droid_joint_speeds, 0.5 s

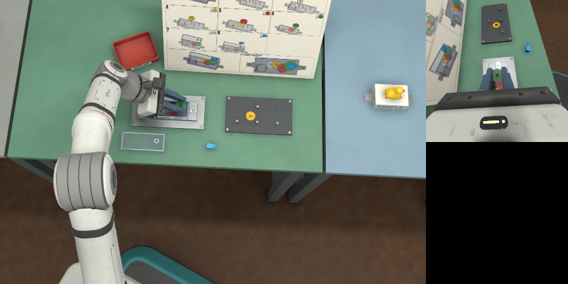R joints -33 43 92 -51 64 -51, 624 176 55, 31 -64 -71, -90 -43 0, 20. Torso joints 412. Camera 281 -100 1291, 23 12 -97, 48 -88 1

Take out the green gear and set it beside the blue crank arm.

[0.00, -0.01, 0.00, 0.00, 0.01, -0.01, 1.00, 0.000]
